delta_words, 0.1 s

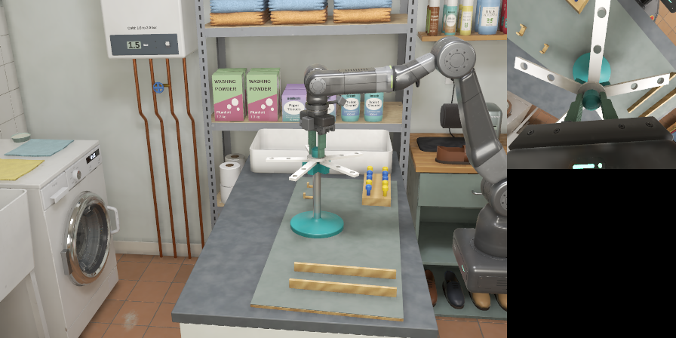R 169 560 1595, 0 100 0, 55 0 -84, 31. Base. Camera 819, -1 36 93, 100 4 0

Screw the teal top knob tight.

R down 1 cw 23 close 30 B500500500
